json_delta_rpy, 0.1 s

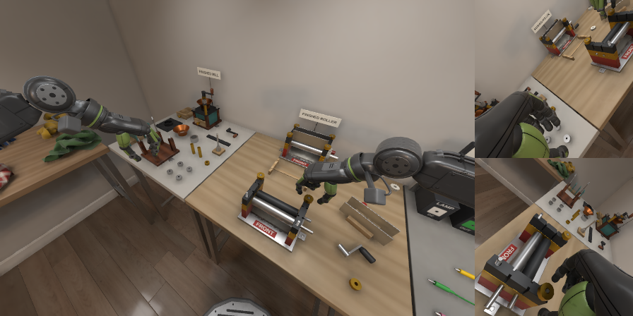R 404 -186 143, 0 0 -100, 50 87 0, 27, tips 15 18 124, 15 76 125, 7 43 74, -9 40 66, -21 39 60. L 450 306 232, -1 0 -100, -64 77 0, 30, tips 15 -24 125, 21 -69 126, 4 -69 126, -13 -69 122, -27 -71 109. Base. Camera 105 7 551, 74 6 -67, 8 -100 0

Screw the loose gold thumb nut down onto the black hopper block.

{"right": {"position": {"x": -2.0, "y": 1.4, "z": -0.9}}, "left": {"position": {"x": 0.5, "y": 0.1, "z": -0.2}}}
